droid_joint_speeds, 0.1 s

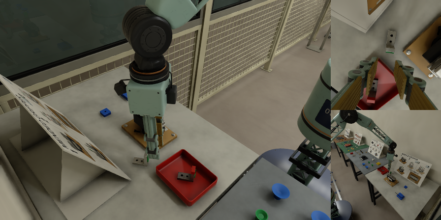R joints 20 49 84 3 50 -149, 858 -293 99, -4 5 -100, -80 -61 0, 38. Torso joints 157. Camera 1172 63 635, -53 -55 -64, -73 68 3

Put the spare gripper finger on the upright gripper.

[0.05, 0.06, -0.03, -0.07, -0.16, -0.03, 0.78, 0.000]
